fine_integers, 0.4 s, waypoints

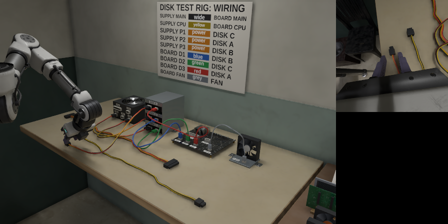R 515 140 40, -4 71 -71, 100 6 0, 33. Base. Camera 29 -907 549, 66 67 -34, 71 -70 0
51543,14044,4040,-17015,-18025,-7107,3266,0,0,0

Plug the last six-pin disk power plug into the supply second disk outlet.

51532,16378,1704,-16935,-17945,-7203,2966,-3,1,-1
